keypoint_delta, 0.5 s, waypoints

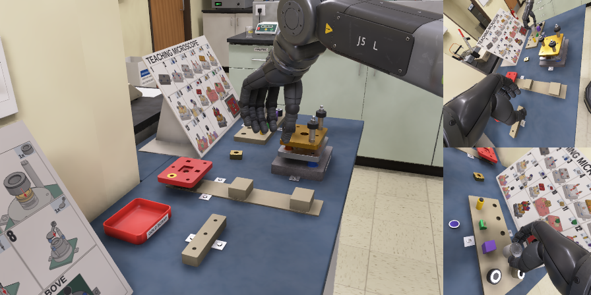R 117 382 1232, 0 100 0, -92 1 -38, 31, tips 15 22 124, 24 67 125, 6 68 125, -10 40 66, -22 39 59. L 89 236 621, 0 100 0, 38 0 -92, 36, tips 15 -21 124, 21 -72 125, 4 -72 125, -12 -73 122, -27 -75 109. Base. Camera 439, -1 40 92, 100 2 0

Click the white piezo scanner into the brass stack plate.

R515441439482500496518499504t501516497i499494499m499490498r500500495l501501497 L500500500499500504502500496t500500500i500500500m500501500r500500500l500500500 B500500500
